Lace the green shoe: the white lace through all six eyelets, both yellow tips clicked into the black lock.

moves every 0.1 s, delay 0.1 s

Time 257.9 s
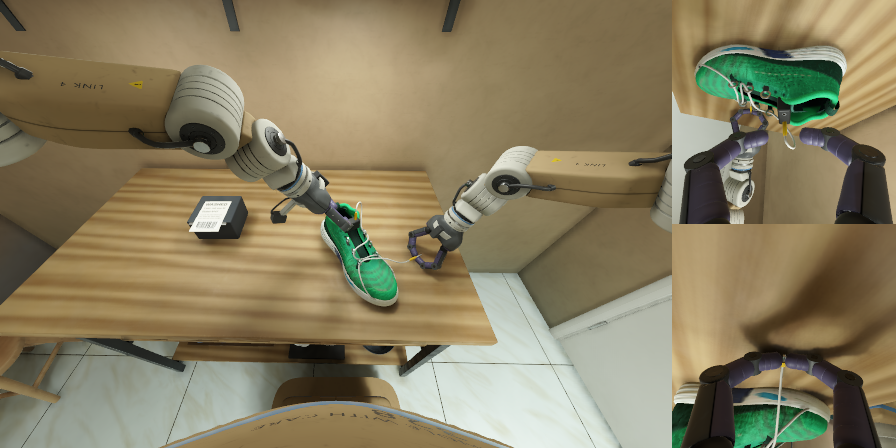C549 R554631334460591493539510408001t500490630i500508631e605539295 L503590336550582528451500587032t500524630i500476631e418518299 E500548

L501502500
L503506502
L506510503
L509514504
L509515504e513509504
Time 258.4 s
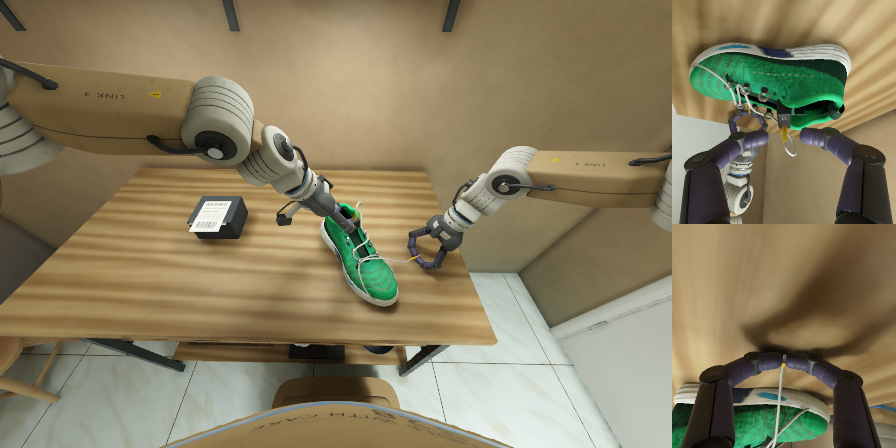C549 R554631334460591493539510408001t500490630i500508631e605539295 L506594338550582528451500587032t500524630i500476631e420520300 E500548

L508513503
L507511503
L506510503
L504507502
L502504501
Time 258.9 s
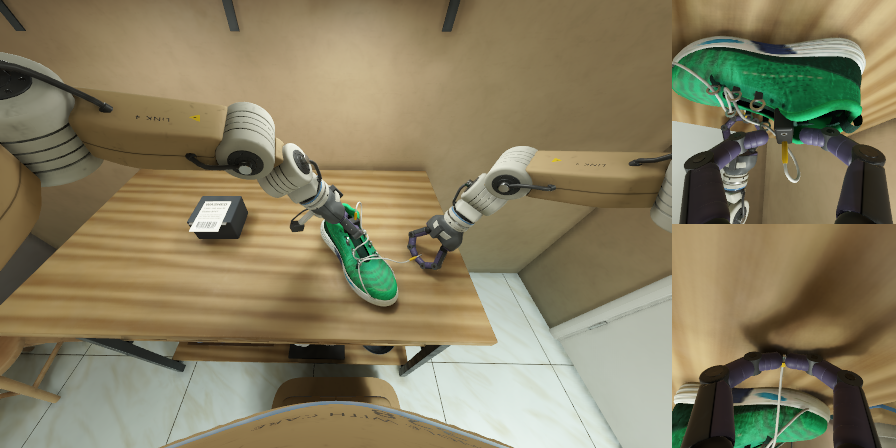C549 R554631334460591493539510408001t500490630i500508631e605539295 L510602340550582528451500587032t500524630i500476631e426525302 E500548

hold
hold
L499499498
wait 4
L498498499
hold
hold
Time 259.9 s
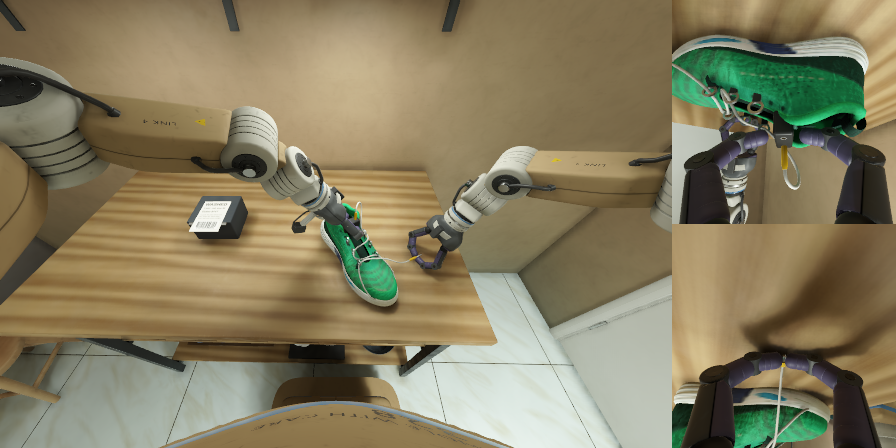C549 R554631334460591493539510408001t500490630i500508631e605539295 L510603340550582528451500587032t500524630i500476631e427526302 E500548

hold
Lt500493500i500505500
hold
Li500505500
Li500505500
Lt500499500i500505500
Lt500503500i500505500
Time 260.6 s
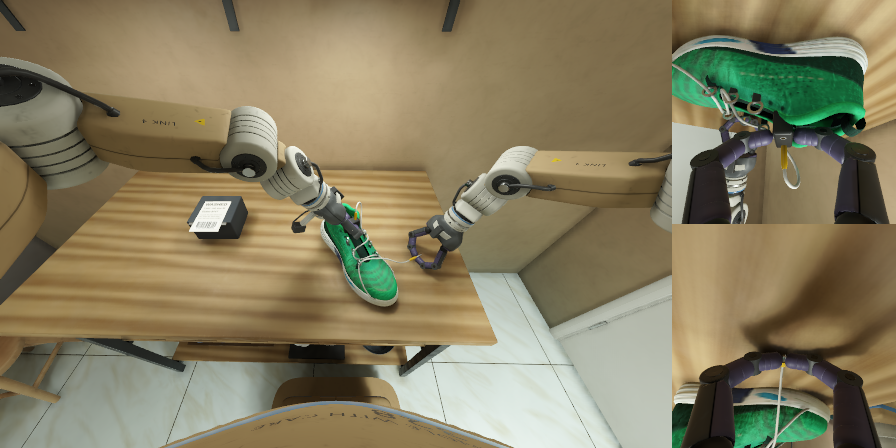C549 R554631334460591493539510408001t500490630i500508631e605539295 L510603340550582528451500587020t500518630i500481630e427526302 E500548

Lt500502500i500501500
Lt500498498i500505497
Lt500493496i500510494
Lt500490495i500514492
hold
Lt500492496i500514493
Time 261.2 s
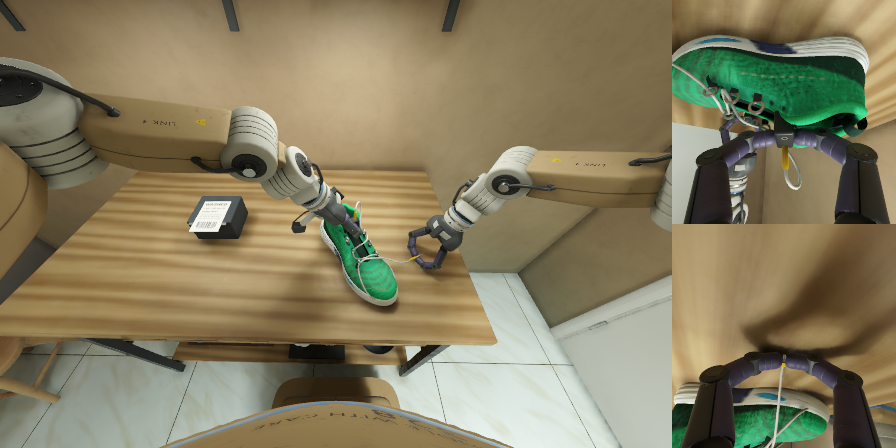C549 R554631334460591493539510408001t500490630i500508631e605539295 L510603340550582528451500587014t500516629i500486629e427526302 E500548

Lt500492496
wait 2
R499496499 L499497499
R499493499 L499496499
R498488497500501500500 L498493498500502500500
R495484494501503501500 L497491498500504500500
R490483490502506501500 L495492500500506500500
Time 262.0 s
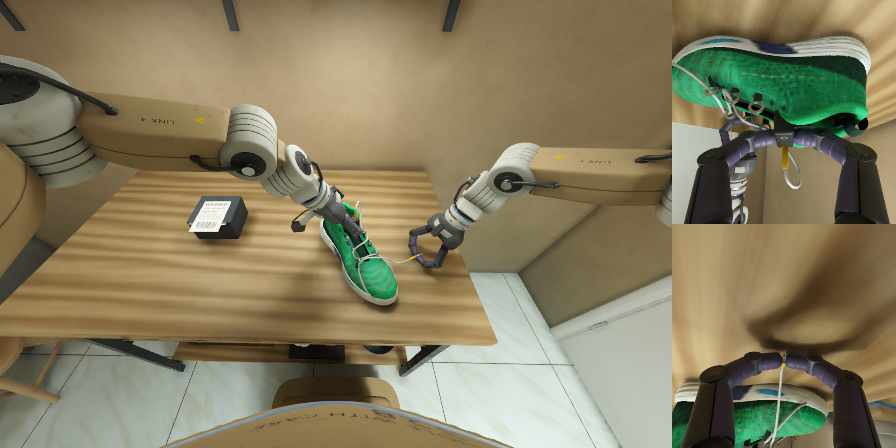C549 R554629333460591493538510408001t500490630i500508631e606538294 L510602340550582527452500588014t500516629i500486630e426525302 E500548

R487483485503509501500 L493492500500509501500
R483482481504513502500 L490494500500513501500
R480482478505515503500 L489496501499515501500
R479483477505515504500 L488498501499516500500
R479484477505515505500 L489498501500516499500
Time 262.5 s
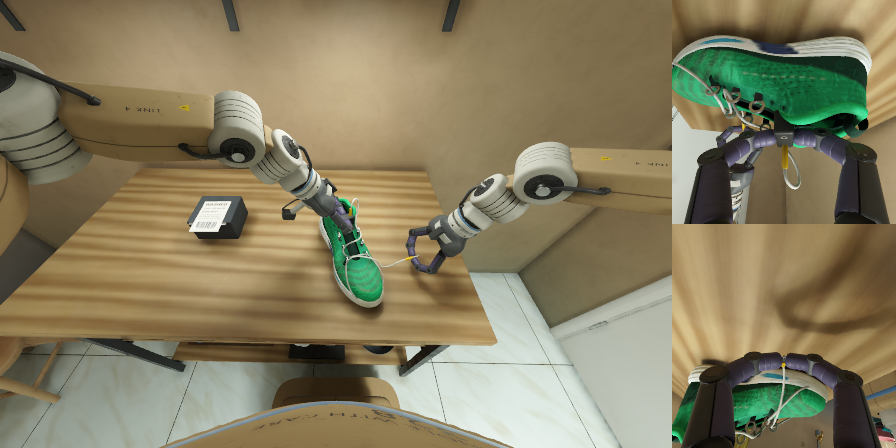C549 R546620326457590507519517403001t500490630i500508631e616536288 L507599341553583517470500595013t500516629i500486630e423524301 E500548

R480485478505514505500 L489499501500516499500
R481485479504513505500 L489499501500515499500
R484489483503511505500 L491500500500511499500
R488493487502508504500 L493502500500508499500
R493496492501504502500 L496503500
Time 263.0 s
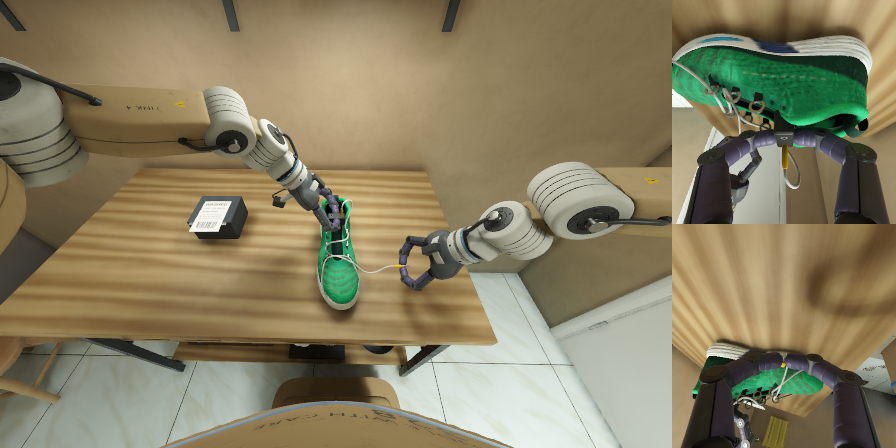C549 R536613316454585527492526404001t500490630i500508631e619536285 L502600342557582501497500600013t500516629i500486630e422525301 E500548

R497499496500502501500 L498504499500502500500
R498500498 L499503498
R499500499
L499499498
hold
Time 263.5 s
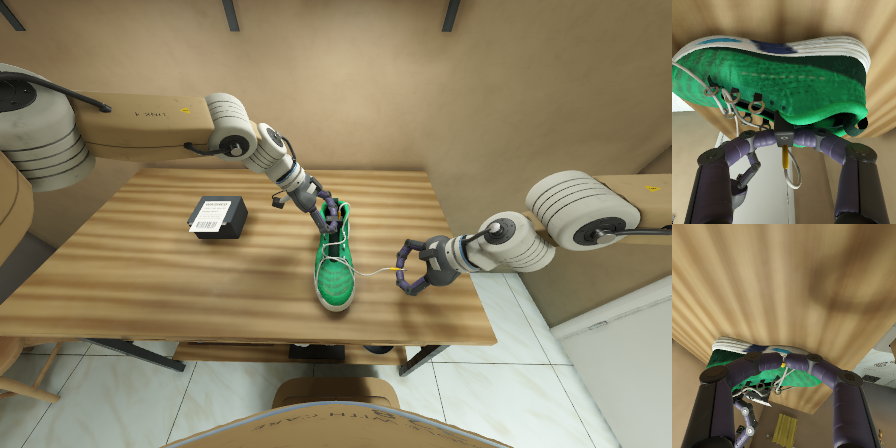C549 R534612314453583529487526404001t500490630i500508631e619537285 L501602342557582498502500600013t500516629i500486630e423526302 E500548

hold
R499499499501500500500
hold
hold
L500499499t500493497i500512494
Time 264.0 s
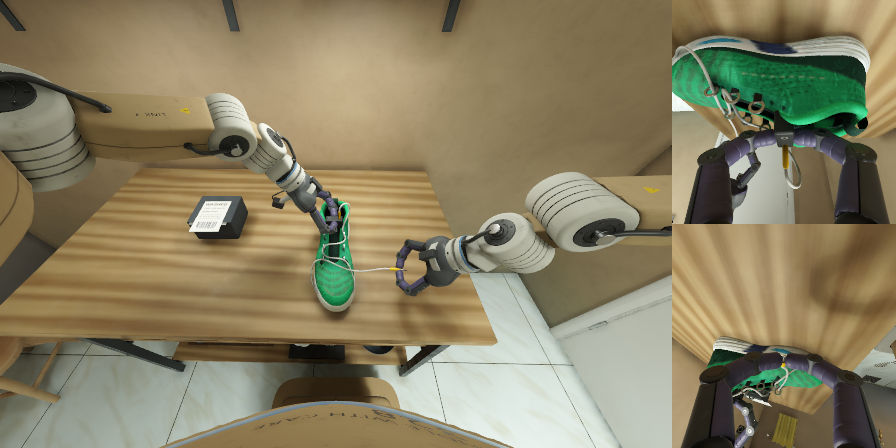C549 R534613314453583530487527405001t500490630i500508631e619537285 L501602342557582498502501600013t500516629i500486630e423526302 E500548

Lt500497499i500505498
L499499499501500500500t500501500i500499500
Lt500503500i500497500
Lt500505500i500495500
Lt500507500i500493500
Lt500504500
Li500497500
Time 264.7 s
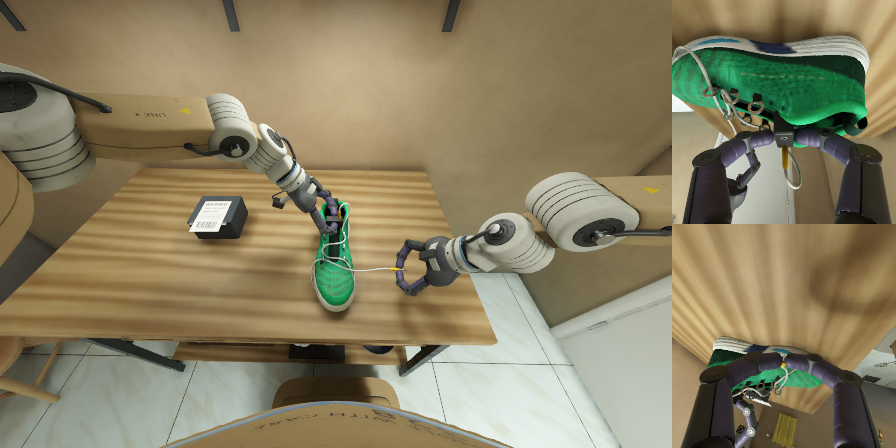C549 R534613314453583530487527405001t500490630i500508631e619537285 L501603342557582499502500600023t500521629i500481631e423527302 E500548

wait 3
L499498498t500499501
L498497498
L496494499
L493490498
L489488495503504500500
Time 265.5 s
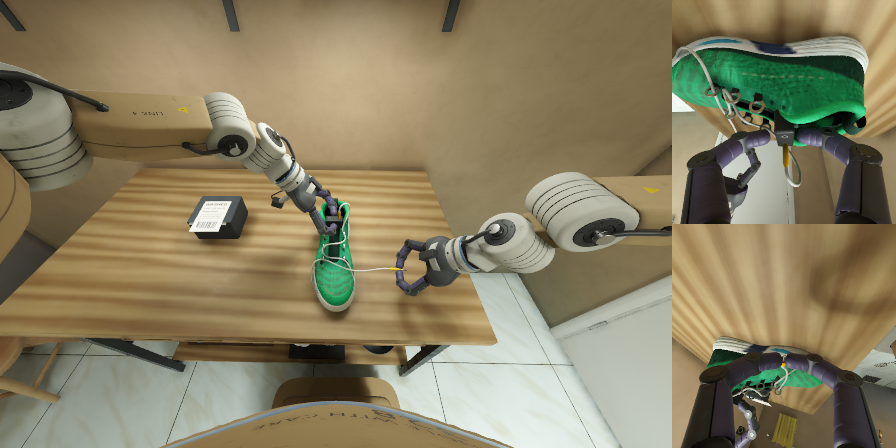C549 R534613314453583530487527405001t500490630i500508631e619537285 L500602342557582499502500600028t500522630i500478631e422526302 E500548

L487487492508509500500
L486492486515516500500
L486497480522524501500e480484491
L486502475528531502500
L487506472530534502500
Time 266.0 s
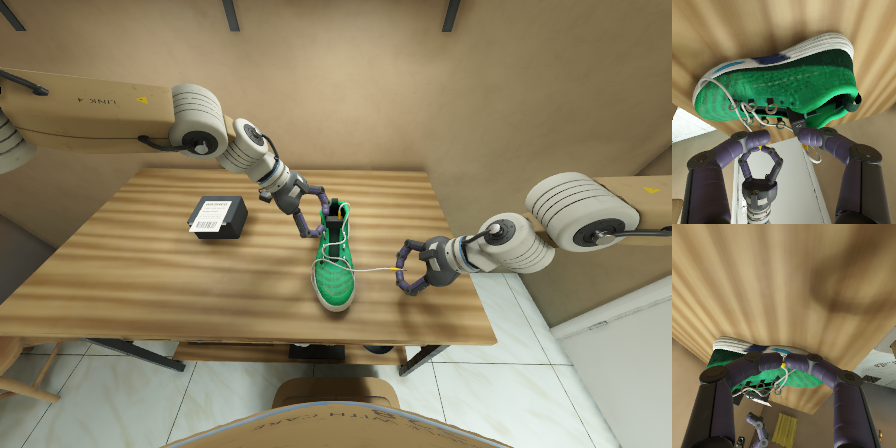C549 R534613314453583530487527405001t500490630i500508631e619537285 L494598336557582504526478594028t500522630i500478631e413519298 E500548

L487507471532536503500
L487507470532536505500e482500493
L487508469533537506500e481507494
L488508471532535507500e480507494
L489509473531533507500e483513496
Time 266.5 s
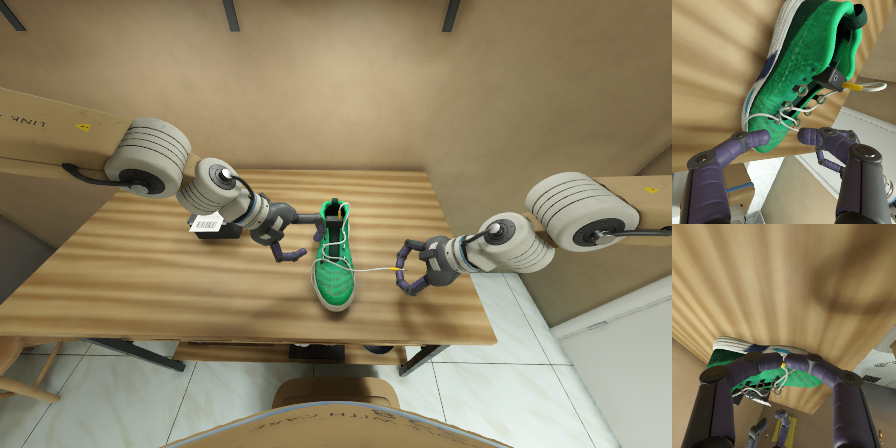C549 R534613314453583530487527405001t500490630i500508631e619537285 L487602321557581515574441532028t500522630i500478631e402516293 E500548

L492510476528530507500e486516498
L497513483521523506500e495516502
L502516490514516505500
L506517497507508502500
L508516501
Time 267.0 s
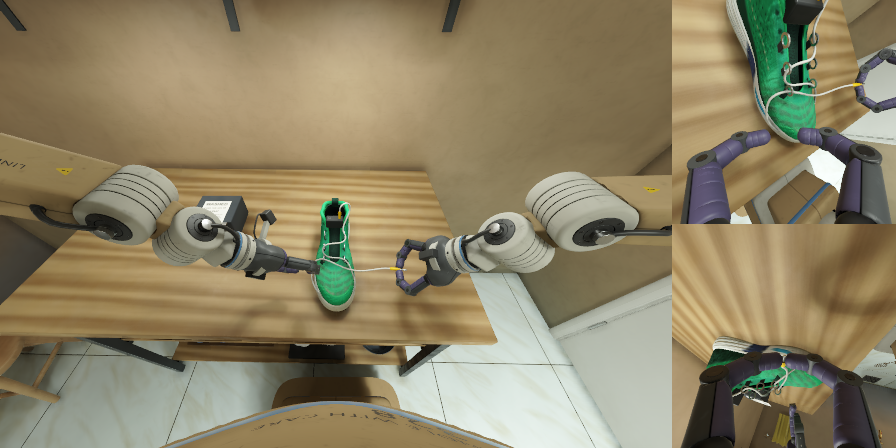C549 R535612314453583530487527405001t500490630i500508631e619537285 L484609311557579523581451467028t500522630i500478631e397524294 E500548

L506512501
L504506501500500500500
L502502500
hold
L500499499
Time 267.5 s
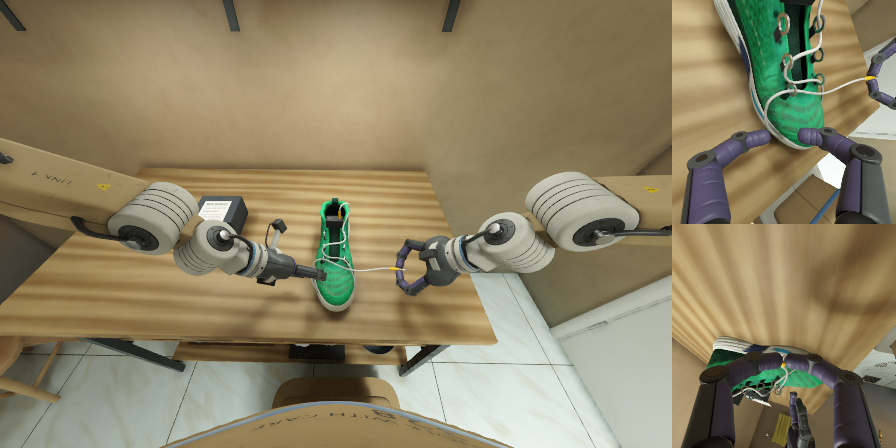C549 R534612314453583530487527405001t500490630i500508631e619537285 L487615312558578523580452464028t500522630i500478631e400529296 E500548

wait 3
L499500500501501499500t500495500i500505500
L498501502502502498500
L496503506504504496500i500505500e486515495
L496504508506506495500t500497500i500504500e480524492
L495505509506507494500t500501499i500502499
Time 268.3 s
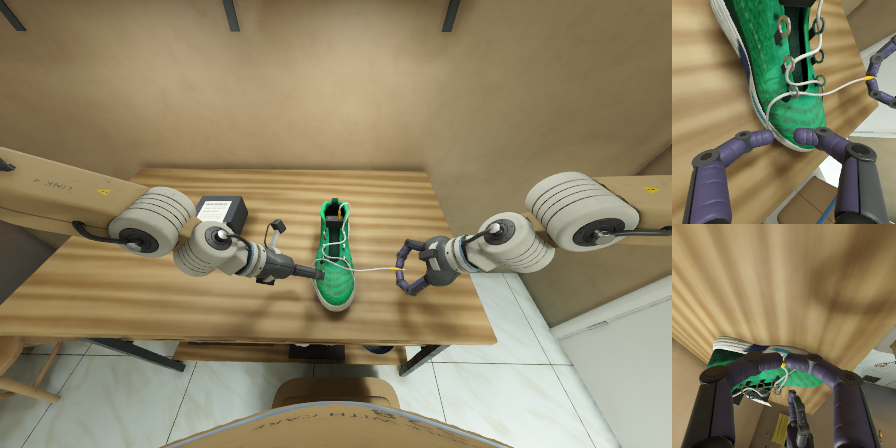C549 R534613314453583530487527405001t500490630i500508631e619537285 L487616314561576524577451460019t500518630i500482631e396532295 E500548

L495505509506506494500t500498498i500506497
L497504508505505495500t500500499i500503499
L500505506504504497500t500496498i500507497
L503505503t500499500i500500501
L504504501t500500501i500497502
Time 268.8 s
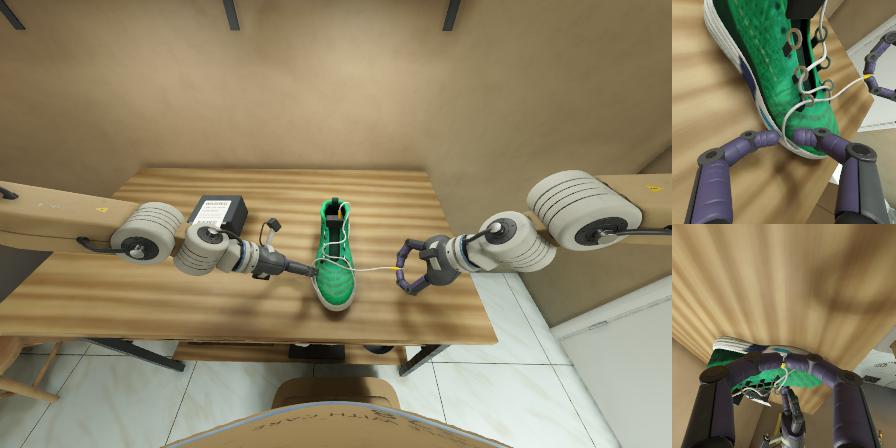C549 R535612314453583530487527405001t500490630i500508631e619537285 L486618319570568524568449447011t500516629i500488629e390541291 E500548

L504502500
L503501499
hold
hold
hold
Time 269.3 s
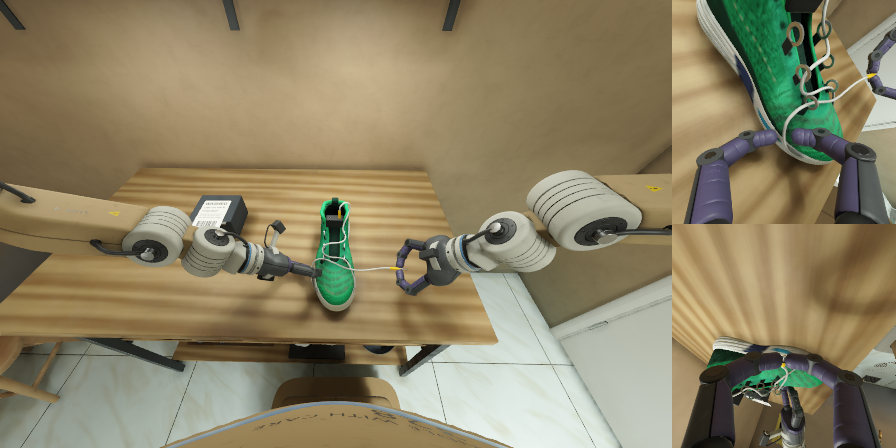C549 R534612314453583530487527405001t500490630i500508631e619537285 L487620319570568524568449447014t500516630i500485631e392542292 E500548

hold
hold
L500499500
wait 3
Lt500495500i500505500
hold
Lt500495500i500505500
Lt500496500i500505500
Li500505500
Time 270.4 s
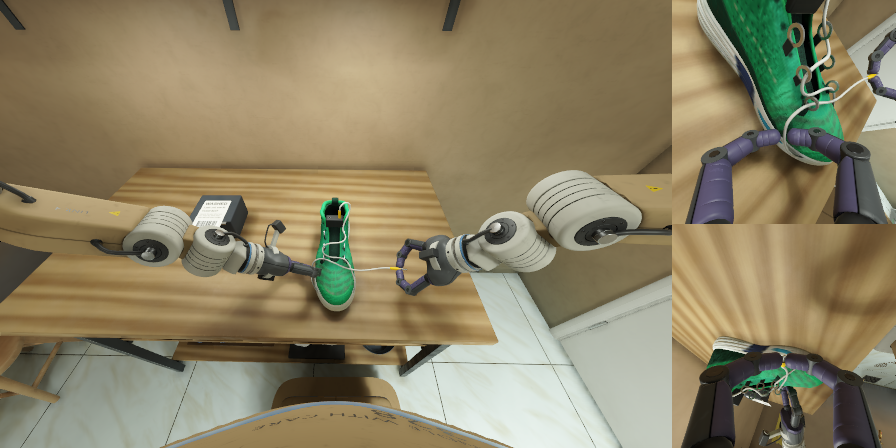C549 R534612314453583530487527405001t500490630i500508631e619537285 L487620319570568524568449447005t500511630i500489631e392542293 E500548

Lt500497500i500505500
Lt500496500i500506500
Li500506499
Lt500495500i500507499
Lt500498498i500505497
Lt500495496i500508494
Lt500493495i500511493
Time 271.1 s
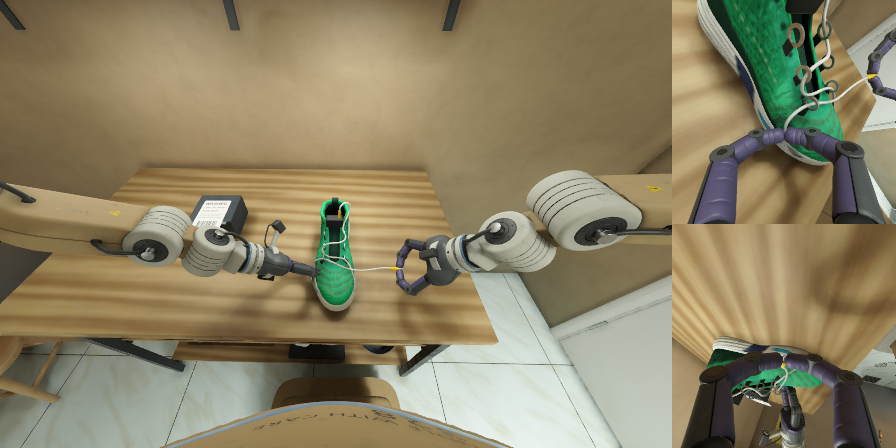C549 R534612314453583530487527405001t500490630i500508631e619537285 L487620319570568524568449447000t500507631i500495632e392542292 E500548

Lt500493496
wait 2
R498498499500500499500 L499498497
R497497499e494495504 L498497495498499500500
R494496500500499499500e492493506 L496496492496498500500
R491495501500499498500 L494495489495497500500
R488494502500500498500 L493495486493495500500
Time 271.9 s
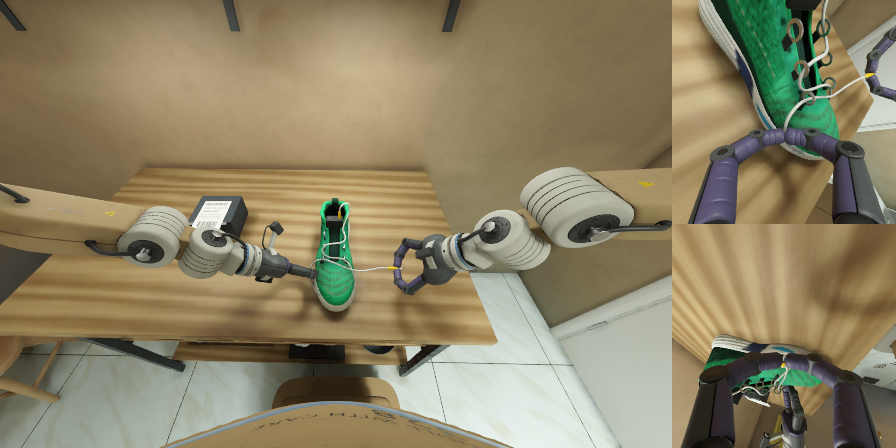C549 R533612315454584529489527404001t500490630i500508631e617536287 L486620317569568523569447450000t500507631i500495632e391542292 E500548

R486494502500500497500 L495494483490493500500
R485493502500500496500 L498494481486490499500
R485493502500500495500 L500495480483487499500
R484493502499500495500 L503495478480484499500
R483492502499500495500 L505495476479482499500
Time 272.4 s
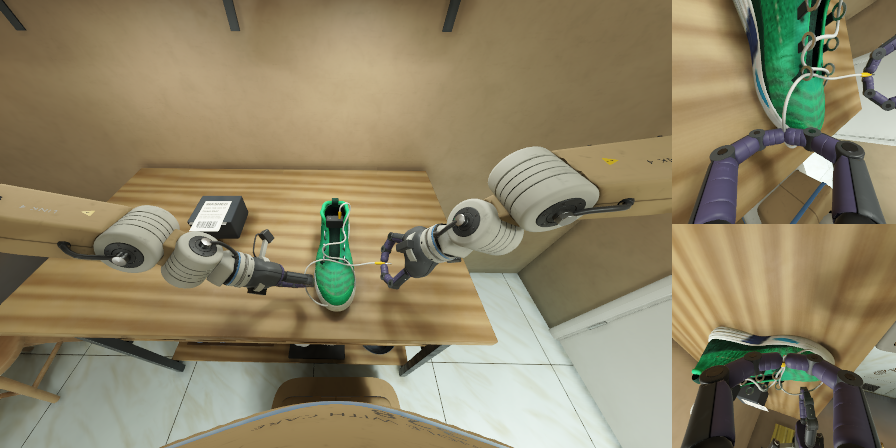C549 R525609316460587529491527404001t500490630i500508631e606530294 L485618307566573518575437479000t500507631i500495632e389539291 E500548

R484493502500499494500 L508494477477480500500
R485494502500499494500 L510493479476478500500e518488511
R485495501500500494500 L512491480475476500500e522484512
R486495501500500494500 L514489482475475500500
R487495501500500495500 L513486485478476500500
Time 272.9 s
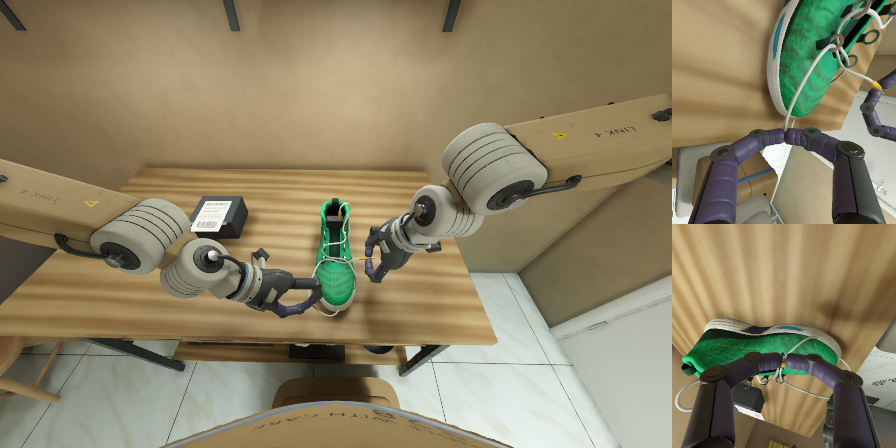C549 R517607318469591527494527404001t500490630i500508631e590524300 L490615296561578511570440538000t500507631i500495632e396535295 E500548

R489497501500500496500 L512484489481479500500
R492497500500500496500 L510481495485482500500
R495498500 L508479500488485501500
R496498500500500499500 L507476502491487500500
R497499500500500499500 L507476503493488500500
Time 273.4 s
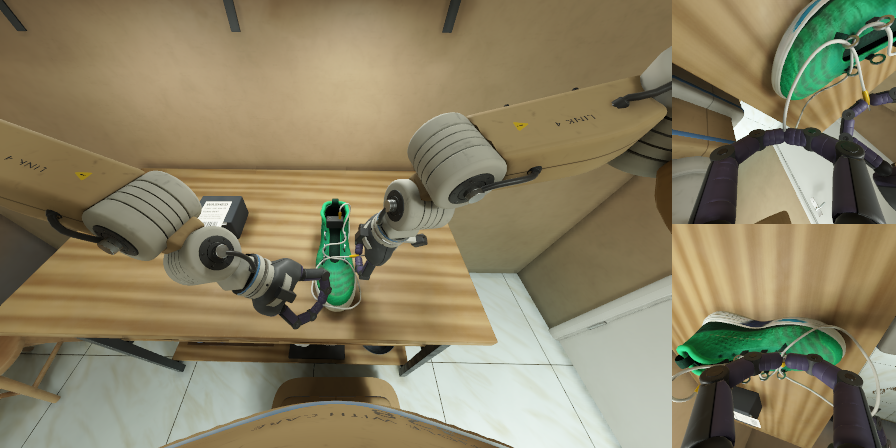C549 R512606319476593527496527404001t500490630i500508631e579521301 L495605293558581508550457575000t500507631i500495632e405525297 E500548

R497499500500500498500 L506478503493489500500
R497499499 L505481503494490499500e504483495
R498499499 L503486502496493499500
L502491501498496500500
L502495501
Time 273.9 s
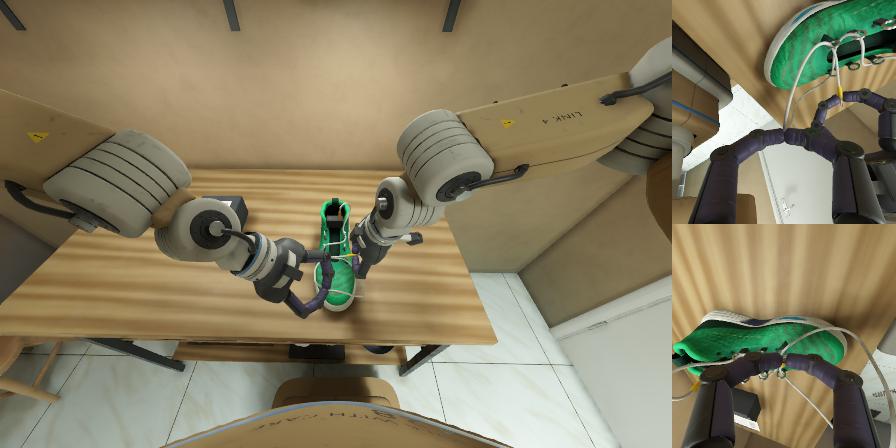C549 R511606319478594527497527404001t500490630i500508631e576521301 L497596295557581510535465587000t500507631i500495632e408515295 E500548

R500499499
hold
L500498499
hold
hold
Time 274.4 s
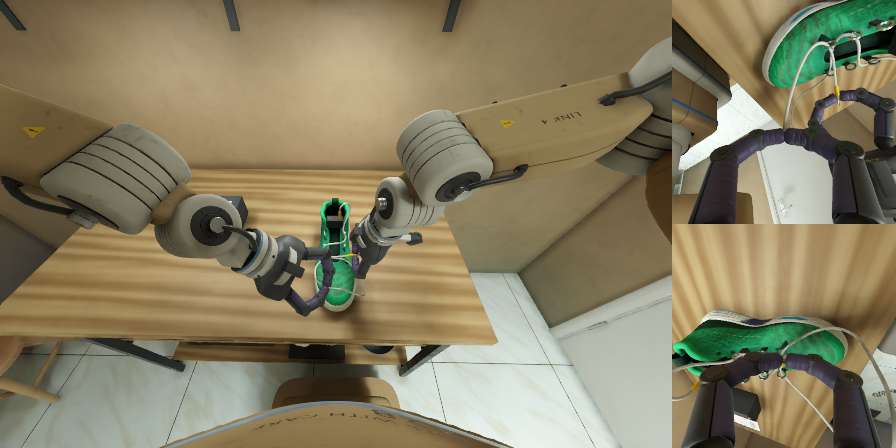C549 R511606319477594527497527404001t500490630i500508631e576521301 L497595295557581510535465587000t500507631i500495632e408514295 E500548

hold
hold
hold
R502499499 L499500500501501500500
R505499498500500501500 L496501503503503500500
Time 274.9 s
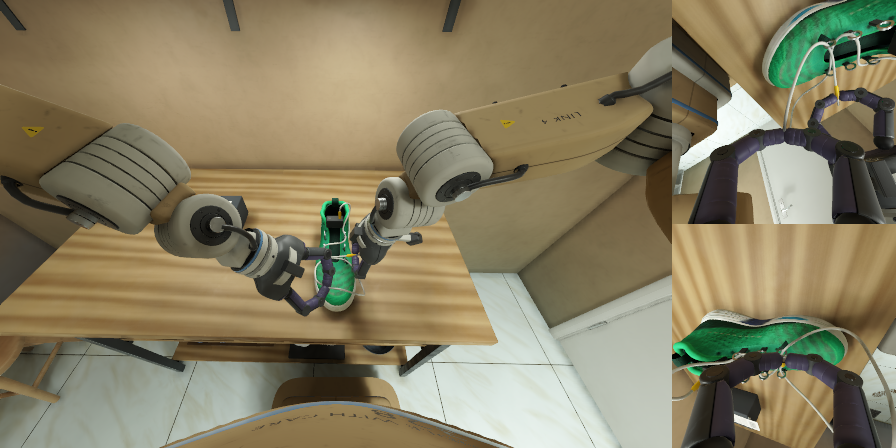C549 R511606319477594527497527404001t500490630i500508631e576521301 L497595295557581510535465587000t500507631i500495632e408514295 E500548

R509499498500500503500 L493502507505506500500
R513499498500499504500 L491504511507508501500
R516499497501499505500 L488505514509510501500
R518500496501499505500e530503494 L486506515510512501500
R519500497500499505500e531506493 L486507516512514501500
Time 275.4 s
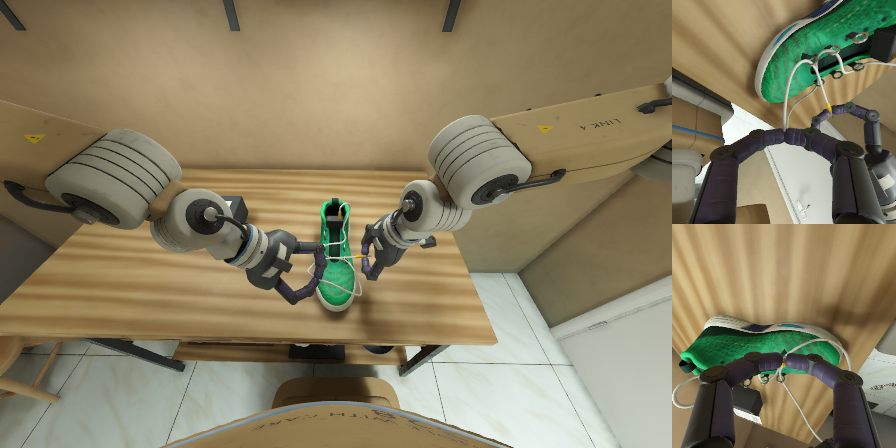C549 R517606318471592527496527404001t500490630i500508631e585523300 L492597301558581512547455576000t500507631i500495632e402517294 E500548

R519500498500498505500e534508491 L488507516513515502500
R519501500500498505500e532511490 L492509515516517503500
R519501501500497505500e532511488 L495512513518520503500
R520501501500496505500 L498513512521523503500
R521502502500495504500 L500515512524526504500
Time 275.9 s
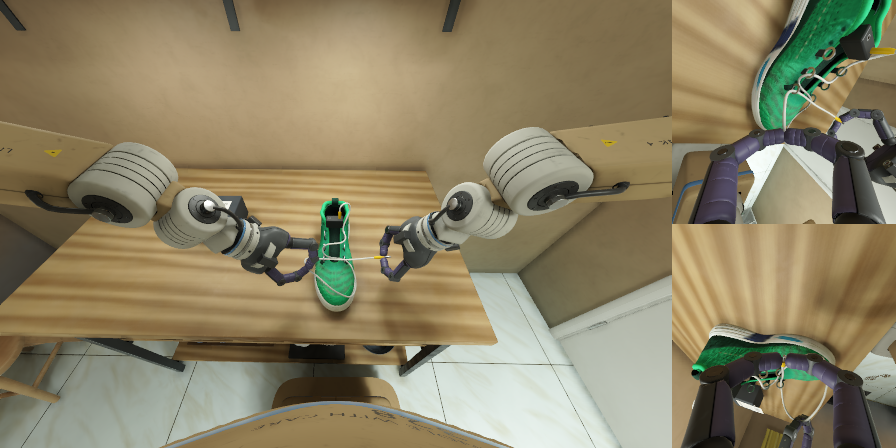C549 R527607318461589526498527404001t500490630i500508631e603527295 L487603310559579515570440540000t500507631i500495632e396523293 E500548

R519502503500496504500 L501515511524526505500
R518502503500496504500 L502515510523526505500e506511505
R516502503500496503500 L503513509521524505500e507507505
R514501503500497503500 L504510507520522505500
R512501502500498503500 L505508505517519504500
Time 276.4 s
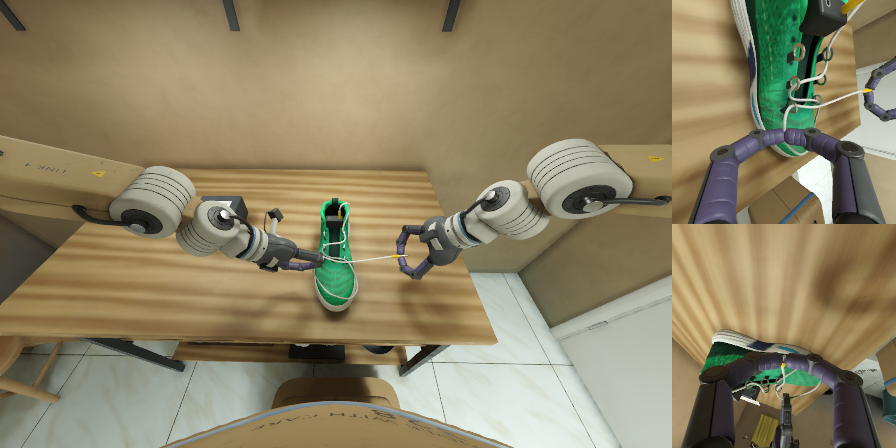C549 R536608320453586522503527404001t500490630i500508631e617532286 L488612317560577520580444478000t500507631i500495632e398528295 E500548

R509501501500498502500 L504507504513516504500
R505500501 L503504503509511503500
R503499500 L502501501505506501500
L500500499502503500500
R500499499 L499499499501501500500
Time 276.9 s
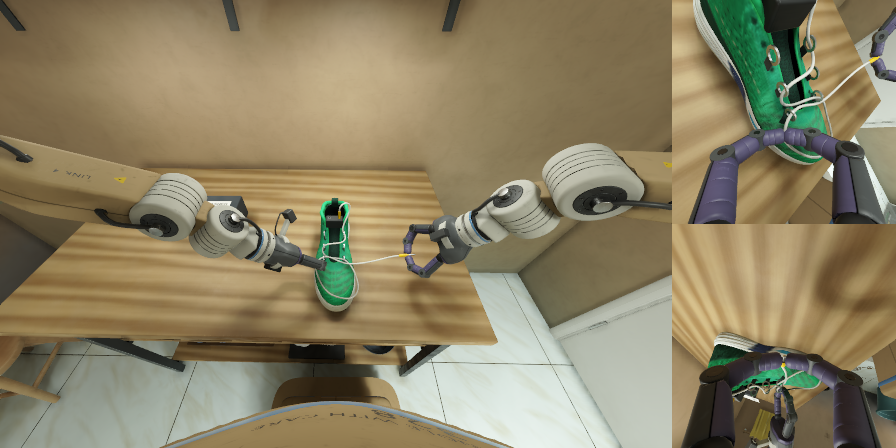C549 R540609321451584521505527404001t500490630i500508631e622534283 L490615319561577520574454451000t500507631i500495632e401530297 E500548

hold
L500499499
hold
R500498499501499500500
hold
R499499499500500500500
R499499499 Li500509494
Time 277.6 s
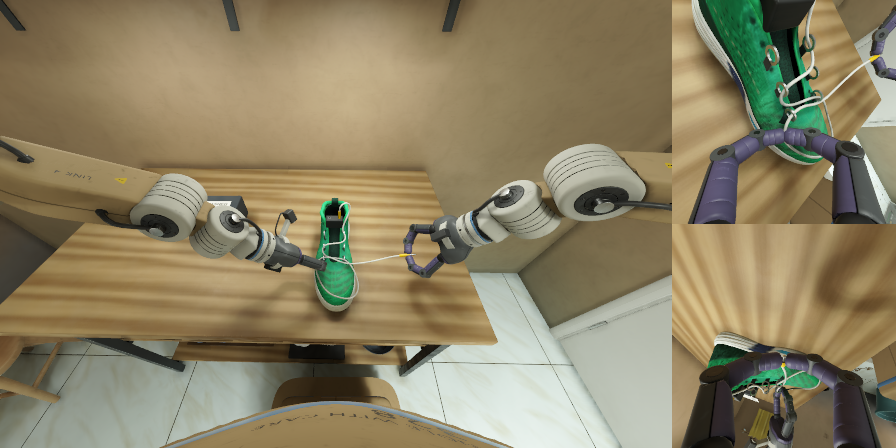C549 R540609321451584521506528404001t500490630i500508631e622534282 L490615319561577520574454451000t500507631i500495632e401531297 E500548

Lt500498498i500505496
Lt500504499i500496498
Lt500508499i500490499
Lt500509500i500490499
Li500492500
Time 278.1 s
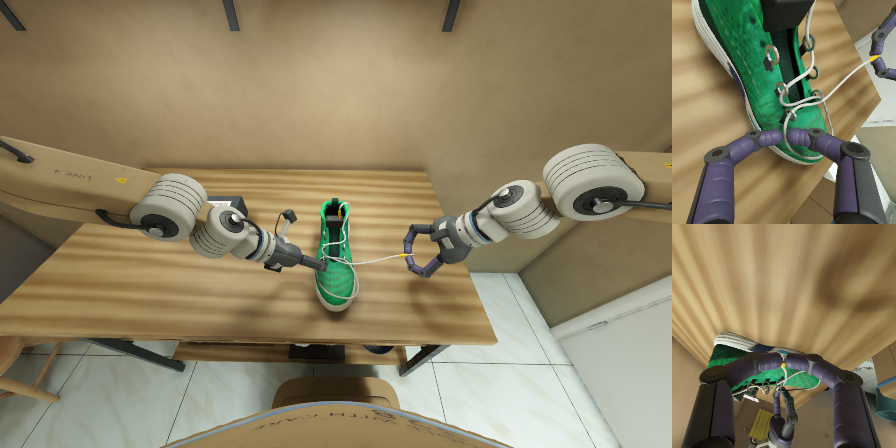C549 R540609321451584521505527404001t500490630i500508631e622534283 L490615319561577520574454451006t500512630i500489630e401531297 E500548

Lt500502500i500496500
Li500499500
hold
L499498499
L498497498
R501498500500499501500 L497496498
R503498501 L496494498
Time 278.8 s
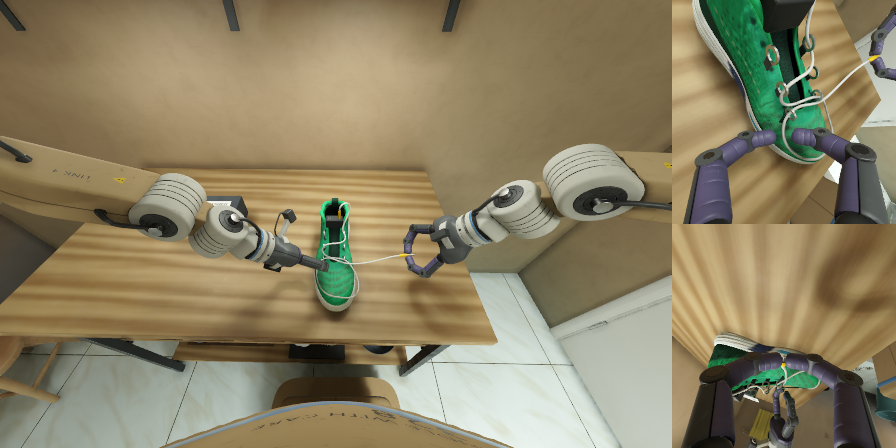C549 R540609321451584521505527404001t500490630i500508631e622534283 L490615318561577520574454451015t500516630i500484631e400530297 E500548

R505498503500498501500 L494490497
R506498504500497501500 L490485496
R506498505500497501500 L488481495500501500500
R506498504500497501500 L488479495
R505498503500498500500 L490482496
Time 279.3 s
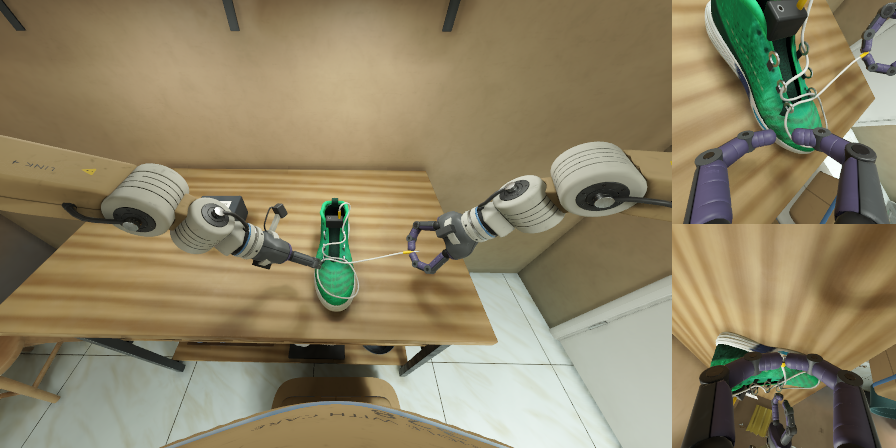C549 R543609324448583519509527404001t500490630i500508631e623534281 L486609317561577520574454451015t500516630i500484631e396526293 E500548

R503499502 L493488496
R501499501500499500500 L496493498
hold
hold
hold
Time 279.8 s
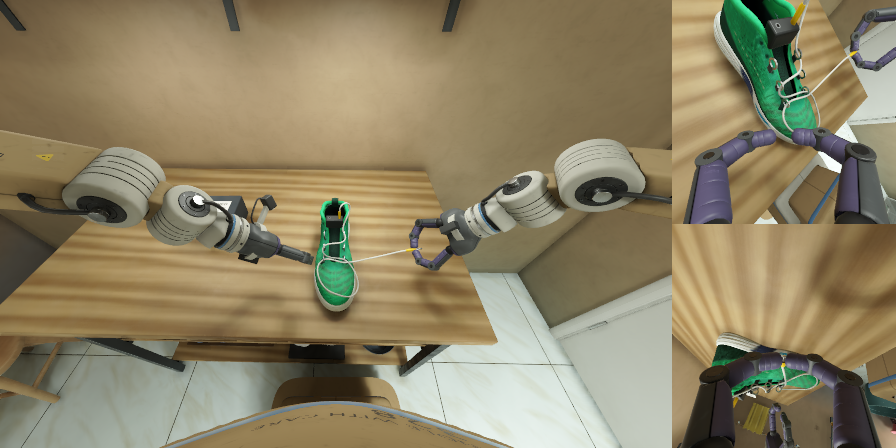C549 R545609325447583517511527404001t500490630i500508631e624534280 L483603316561577520574454450015t500516630i500484631e392523290 E500548

hold
hold
hold
R499498499
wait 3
R500496499500500499500 L497499501497494499500e502497500
R500492499501500497500 L495500503492486498500
R500487499501500495500 L492500506486477497500
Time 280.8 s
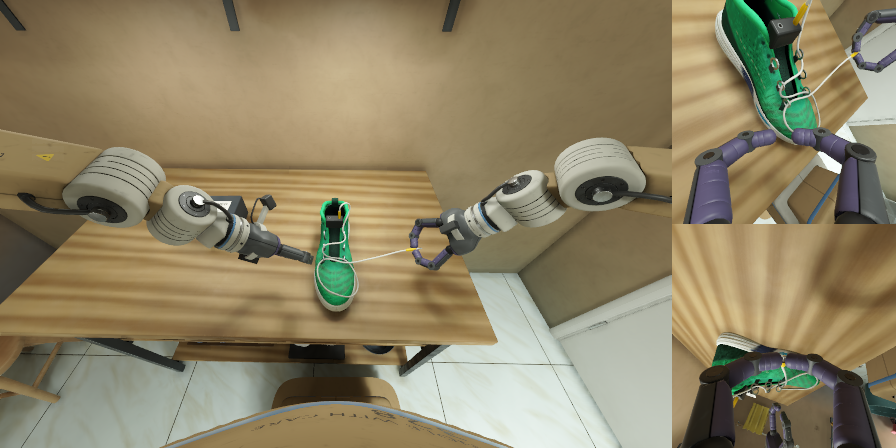C549 R545608325448583517511527404001t500490630i500508631e624534281 L482603317560577520575453454015t500516630i500484631e392522290 E500548

R500483499501500494500 L489500509481469495500
R500481499501500493500 L488500510479463494500
R500480499500499493500 L488501511479461493500
R501480499500499493500 L488501511479461492500e499501500
R500480500501500493500 L488500511480461491500e500499500
